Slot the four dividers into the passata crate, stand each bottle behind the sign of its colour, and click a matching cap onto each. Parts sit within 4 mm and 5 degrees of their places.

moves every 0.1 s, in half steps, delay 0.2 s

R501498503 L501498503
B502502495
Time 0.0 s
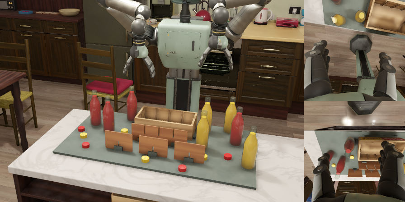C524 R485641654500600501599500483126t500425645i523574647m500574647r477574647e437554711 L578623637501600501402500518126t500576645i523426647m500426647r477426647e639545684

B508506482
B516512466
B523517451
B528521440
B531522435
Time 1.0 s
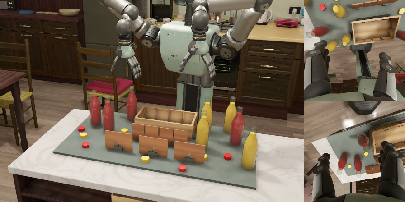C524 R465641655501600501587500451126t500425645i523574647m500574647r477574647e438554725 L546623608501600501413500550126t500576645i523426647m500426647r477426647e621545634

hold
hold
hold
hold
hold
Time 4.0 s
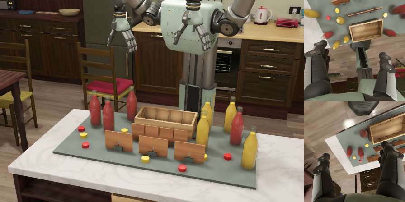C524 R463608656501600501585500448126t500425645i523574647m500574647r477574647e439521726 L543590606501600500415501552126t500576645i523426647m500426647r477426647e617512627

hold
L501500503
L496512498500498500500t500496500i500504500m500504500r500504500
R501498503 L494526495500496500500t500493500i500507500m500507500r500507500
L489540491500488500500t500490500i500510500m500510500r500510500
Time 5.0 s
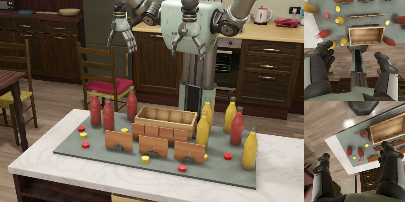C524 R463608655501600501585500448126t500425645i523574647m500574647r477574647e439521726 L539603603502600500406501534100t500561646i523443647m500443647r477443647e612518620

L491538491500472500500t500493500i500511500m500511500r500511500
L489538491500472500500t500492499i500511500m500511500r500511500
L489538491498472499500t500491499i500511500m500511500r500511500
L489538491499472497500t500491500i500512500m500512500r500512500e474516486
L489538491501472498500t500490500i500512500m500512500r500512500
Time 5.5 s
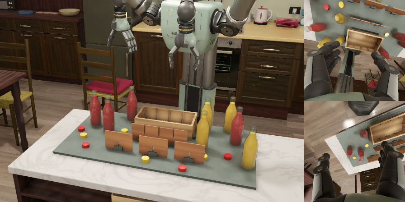C524 R463608656501600500586500448126t500425645i523574647m500574647r477574647e439521726 L536614600503600500400503508075t500551645i523459647m500459647r477459647e607524614

L489538491500472500500t500490500i500512500m500512500r500512500
L491538491498472499500t500490500i500512500m500512500r500512500
L491538491498472499500t500490500i500511500m500511500r500511500
L489540491500472500500t500489500i500506500m500506500r500506500
L488540492500472500500t500488500i500504500m500504500r500504500
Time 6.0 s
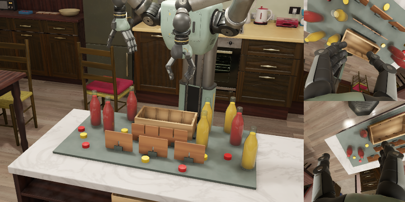C524 R463608656501600500586500448126t500425645i523574647m500574647r477574647e439522726 L532625597504600501402504481044t500539645i523477647m500477647r477477647e601529609

L488538492498472499500t500488500
L488536492499472497500
L489538491501472498500t500497499i500503499m500503499r500503499
L491540491500472500500t500498500i500501500m500501500r500501500
L491538491500472500500t500496500
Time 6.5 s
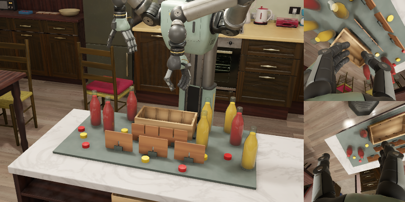C524 R463608656501600500586500448126t500425645i523574647m500574647r477574647e439522726 L528637594505600503411506456027t500525645i523481647m500481647r477481647e595537605

L491538491500472500500t500497500i500501500m500501500r500501500
L489538491500472500500t500493498i500503499m500503499r500503499e476526489
L491538491500472500500t500498500i500499500m500499500r500499500e476526491
L492540490500472500500i500499500m500499500r500499500
L492540490500472500500
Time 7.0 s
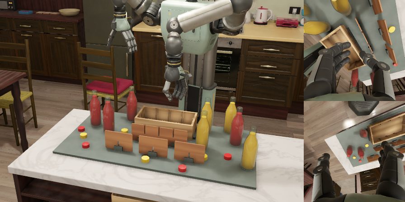C524 R463608656501600500586500448126t500425645i523574647m500574647r477574647e439521726 L525648591505600504426506433020t500520644i523483646m500483646r477483646e590544601

L492538490500472500500
L492540490500470500500
L492540490501470498500
L492538490500472500500
L493538490500474500500
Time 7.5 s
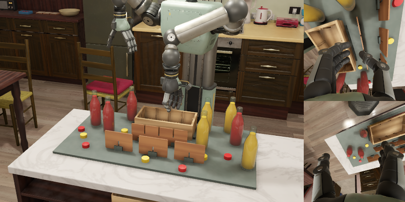C524 R463608656501600500586500448126t500425645i523574647m500574647r477574647e439522727 L522659588504600507447508415022t500521645i523482647m500482647r477482647e585554599

L493540490500472500500
L490546489500472500500
L491550487500476500500
L492544488500486500500
L493532492500494500500
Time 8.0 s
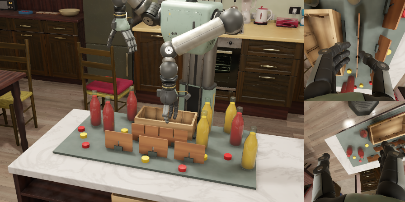C524 R463608656501600500586500448126t500425645i523574647m500574647r477574647e439522727 L519672584503600508470509405022t500521645i523481647m500481647r477481647e582564597

L497516497
hold
hold
L501498503
Lt500498500i500502500m500502500r500502500
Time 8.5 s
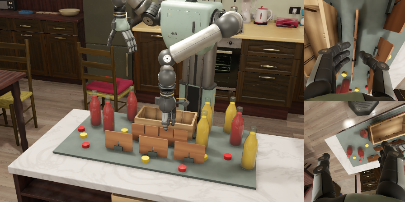C524 R463608656501600500586500448126t500425645i523574647m500574647r477574647e439522727 L518676583503600508473509404022t500521645i523481647m500481647r477481647e579567597

L497504505t500495500i500505500m500505500r500505500
L496512509499498502500t500495500
L496522509t500495500i500505500m500505500r500505500
L499528506t500495500i500505500m500505500r500505500
L500524504t500495500i500505500m500505500r500505500
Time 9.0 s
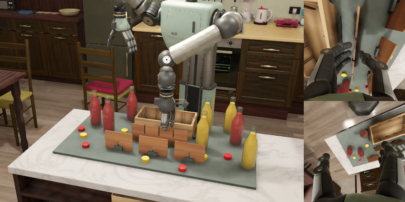C524 R462608656501600500586500448126t500425645i523574647m500574647r477574647e439522727 L517679584502600508474508404013t500517645i523486647m500486647r477486647e579569597

L501516503t500495500i500505500m500505500r500505500
L502510501t500495500i500505500m500505500r500505500
L502504501t500495500i500505500m500505500r500505500
Lt500499500i500501500m500501500r500501500
Lt500494497i500502498m500503498r500503498
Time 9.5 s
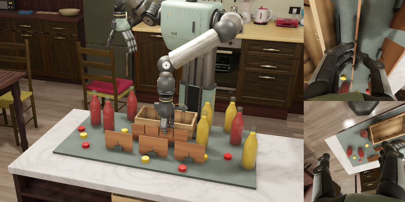C524 R463608656501600500586500448126t500425645i523574647m500574647r477574647e439522727 L516684584502600508473508404001t500511646i523493647m500492647r477492647e578572597

Lt500488494i500505497m500505497r500505497
Lt500485492i500507496m500507496r500507496
Li500507497m500507497r500507497
Li500508497
Lm500507497
hold
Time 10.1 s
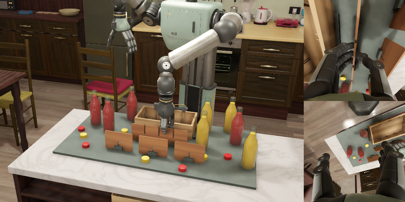C524 R462608656501600501585500448126t500425645i523574647m500574647r477574647e439522727 L516684584502600508473508404000t500509644i523493646m500493646r477493646e578572597

L503496503
hold
hold
hold
L502476501e499482502
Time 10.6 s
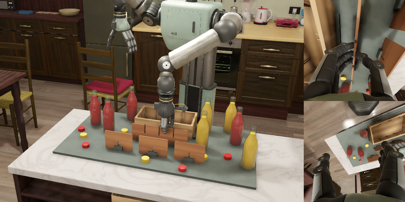C524 R463608656501600500586500448126t500425645i523574647m500574647r477574647e439522727 L517684585502600508473508404000t500509644i523493646m500493646r477493646e578572597

L503452503e505468503
L506434516e514460502
L509426533502500501500e523456502
L512422550e530452503
L518426566
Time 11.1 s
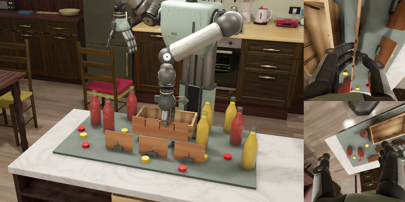C524 R462608656501600500586500448126t500425645i523574647m500574647r477574647e439522727 L517671588502600508473508404000t500509644i523493646m500493646r477493646e582563597

L521442578
L522462587
L524486592
L523502590
L520508575e500502500
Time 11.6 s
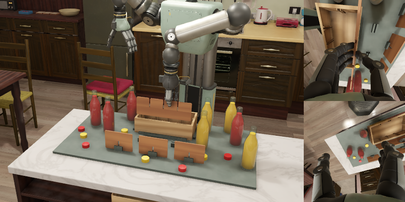C524 R463608656501600500586500448126t500425645i523574647m500574647r477574647e439522727 L523658609501600508473508404000t500509644i523493646m500493646r477493646e591556597

L515508553
L508504530
hold
hold
hold
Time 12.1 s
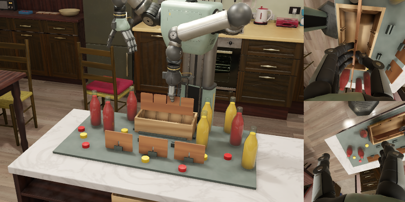C524 R463608656501600500586500448126t500425645i523574647m500574647r477574647e439522726 L527660621502600508473509404000t500509644i523493646m500493646r477493646e591556597

Lt500487494i500507497r500508497
L502500501
L503504499502500501500
L504506500504500502500
L505508498504500502500
L503510497504498502500
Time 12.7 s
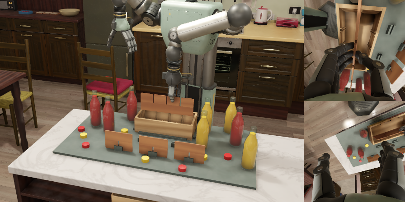C524 R463608656501600500586500448126t500425645i523574647m500574647r477574647e439522726 L527661621502600510473510404000t500510644i523493646m500493646r477493646e592557597

L503510499
L504510502
L503508503
L504506502
L504502500
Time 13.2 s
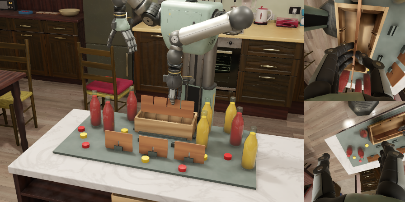C524 R463608656501600500586500448126t500425645i523574647m500574647r477574647e439522727 L527664620501599512474512404000t500510644i523493646m500493646r477493646e592559596

L504504500
L504506502
L501508503499500497500
L498508504
hold
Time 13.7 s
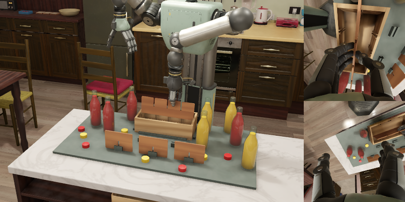C524 R463608656501600500586500448126t500425645i523574647m500574647r477574647e439522727 L528666620501599512474512404000t500510644i523493646m500493646r477493646e592560596

L499500502
hold
hold
L502510501498500499500
L501524503
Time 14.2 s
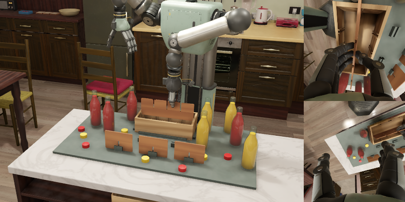C524 R463608656501600500586500448126t500425645i523574647m500574647r477574647e439522726 L527667620502599511474511404000t500510644i523493646m500493646r477493646e591561596

L499536502
L500542500
L504544502
L502540501500500500500e482522501
L502530501
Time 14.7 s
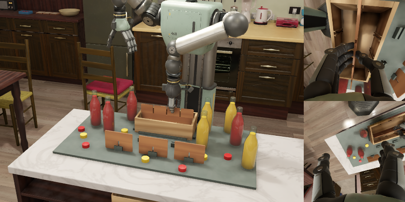C524 R462608656501600500586500448126t500425645i523574647m500574647r477574647e439522726 L527677620503599511474511404000t500510644i523493646m500493646r477493646e588567595

L502518501
L501508503
L504502502r500509496
hold
hold
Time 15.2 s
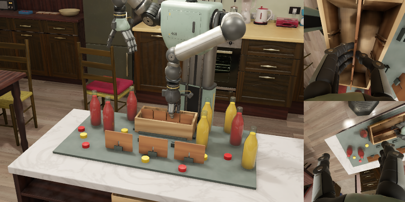C524 R463608656501600500586500448126t500425645i523574647m500574647r477574647e439522727 L527682620503599511474511404000t500510644i523493646m500493646r477493646e586570595

Lt500490496i500505498m500505498r500507497
Lt500497498i500502499m500502499r500502499
Lt500501500i500499500m500499500r500499500
hold
Lt500501500i500499500m500499500r500499500
L501500503i500499500m500499500r500499500
Lt500503500i500497500m500497500r500497500
Lt500507500i500493500m500493500r500493500
Lt500509500i500491500m500491500r500491500
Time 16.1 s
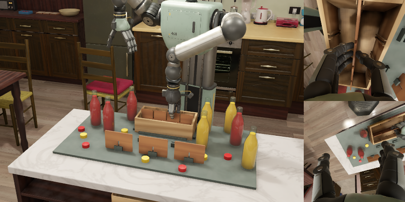C524 R463608656501600500586500448126t500425645i523574647m500574647r477574647e439522727 L527682620503599511474511404003t500512645i523491646m500491646r477491647e586570595

Lt500507500i500492500
hold
hold
Lm500499500r500499500
hold
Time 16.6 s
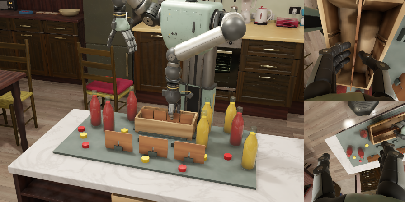C524 R463608656501600500586500448126t500425645i523574647m500574647r477574647e439522727 L527682620503599511474511404021t500520645i523481646m500482646r477482647e586570595

L502498501
L502496501
L502490501
L501474503
L500458500
L497450488
L496450472
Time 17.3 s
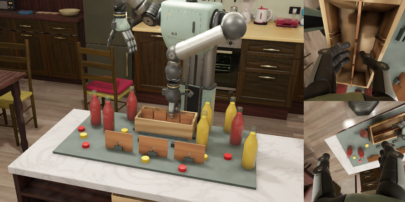C524 R463608656501600500586500448126t500425645i523574647m500574647r477574647e439522727 L527678620503599511474511404022t500521645i523481646m500481646r477481647e587567595

L488456444
L481462421
L480474409e487484505
L478484404497502501500e475488506
L477498406e464502506
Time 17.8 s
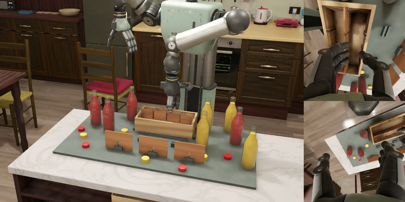C524 R463608656501600500586500448126t500425645i523574647m500574647r477574647e439522726 L523667606503599511474511404022t500521645i523481646m500481646r477481647e588560596

L477510406e455514506
L477518406497500501500
L477522406
L478524409e438550511
L480524414497500501500e431558517
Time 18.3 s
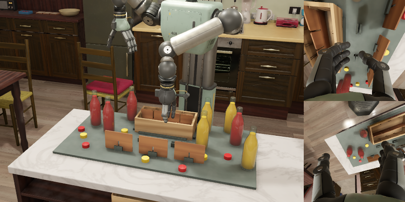C524 R463608656501600500585500448126t500425645i523574647m500574647r477574647e439521726 L516669579502599510473510404022t500521645i523481646m500481646r477481647e576564598

L485520432e432554524
L489512453496500500500e444548521
L495504478
hold
hold
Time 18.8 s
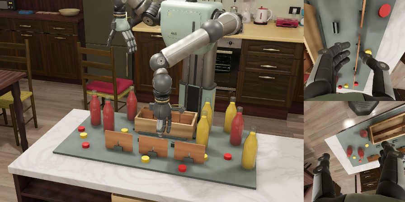C524 R462608656501600500586500448126t500425645i523574647m500574647r477574647e439522727 L510675560502600509473509404022t500521645i523481646m500481646r477481647e563576602

L505498503
hold
hold
hold
L503500503
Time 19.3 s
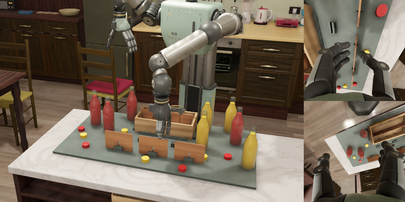C524 R463608656501600500586500448126t500425645i523574647m500574647r477574647e439522727 L511674560502600508473508404022t500521645i523481646m500481646r477481647e563576602

hold
hold
hold
L503510503t500497500i500503500m500503500r500504500
L503520503502502501500t500495500i500504500m500505500r500505500
L503526503i500504500r500505500
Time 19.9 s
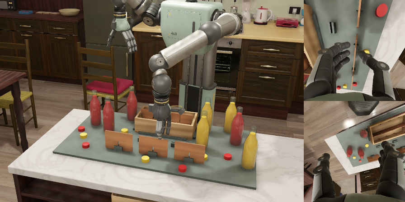C524 R463608656501600500586500448126t500425645i523574647m500574647r477574647e439522727 L510676560502600508473508404021t500520645i523481646m500482646r477482647e562577602

L503526503t500495500i500505500m500505500r500505500
L503522503t500495500i500505500m500505500r500505500
L503514503m500505500r500505500
Lt500496500i500505500m500505500r500505500
L505500504t500495500i500505500m500505500r500505500
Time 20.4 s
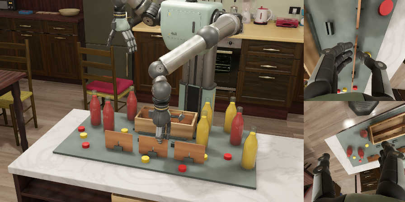C524 R462608656501600500586500448126t500425645i523574647m500574647r477574647e439522727 L510682560502600509472509404007t500513645i523488646m500489647r477489647e561582603

Li500505500m500505500r500505500
Lt500501500i500505500
Lt500497498i500501499m500502499r500502499
Lt500490496i500503498m500504498r500504498
Lt500484493i500505497m500506497r500506497
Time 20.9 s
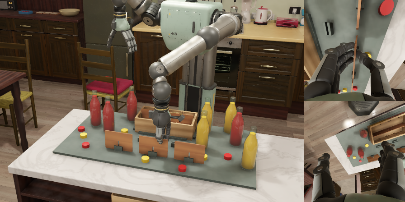C524 R463608656501600500586500448126t500425645i523574647m500574647r477574647e439522727 L510682560502600509472509404002t500512645i523493647m500493647r477494647e561582603

Lt500485493i500506497m500506497r500507497
L503494503t500485493i500507497m500508496r500508496
L503476503t500486493
L502454505
L505438513500510500500
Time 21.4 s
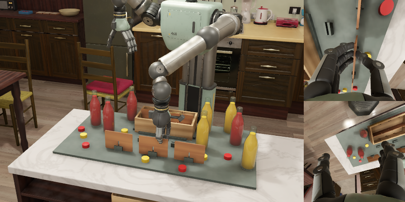C524 R462608656501600500586500448126t500425645i523574647m500574647r477574647e439522727 L510680560502600509472509404000t500510644i523493646m500493646r477494647e561580603

L508434521500522500500
L508444530500532500500
L506458534500536500500
L506466536502536501500
L507468536502536501500
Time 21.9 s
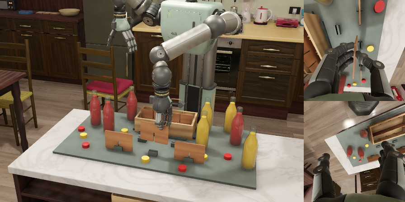C524 R463608656501600500586500448126t500425645i523574647m500574647r477574647e439522727 L511666566503600508452509413000t500510644i523492646m500493646r477494647e568567601

L508470539500538500500
L508472541500536500500
L507474543501536498500
L507476543501536498500
L506480545500536500500
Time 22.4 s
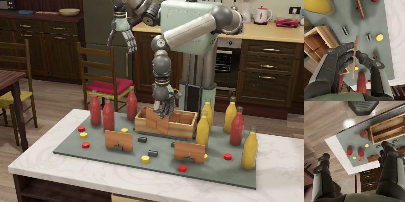C524 R463608656501600501586500448126t500425645i523574647m500574647r477574647e439522727 L513658577507600506423509437000t500510644i523492646m500493646r477494647e573557601

L506480545502538501500
L508482545503538499500
L508484545500536500500
L509488548500536500500e503474508
L509488548500536500500
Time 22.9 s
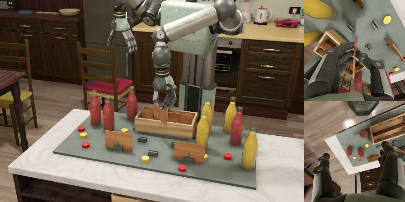C524 R463608656501600501586500448126t500425645i523574647m500574647r477574647e439522727 L515653589508600503406509468000t500510644i523492646m500493646r477494647e576550602

L506490549500536500500
L506494549501536498500
L506496549501538498500
L505498546500538500500
L504502548500536500500
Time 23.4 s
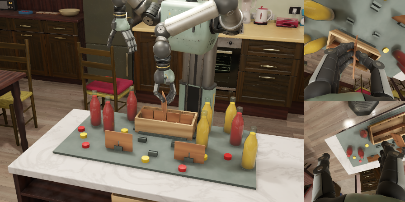C524 R463608656501600501585500448126t500425645i523574647m500574647r477574647e439521726 L517652600510600501400510499000t500510644i523492646m500493646r477494647e577544604

L505506551500534500500
L505510551502528501500
L503512546502518501500
L503510528500508500500
L502502510
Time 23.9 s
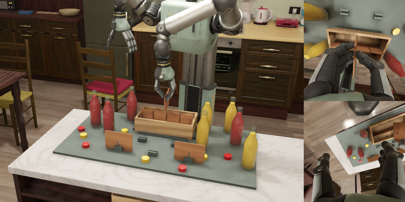C524 R463608656501600500586500448126t500425645i523574647m500574647r477574647e439521726 L518654613509600498404509527000t500510644i523492646m500493646r477494647e575543606

hold
hold
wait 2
L504502502
L503506499500502500500
L503510497500504500500
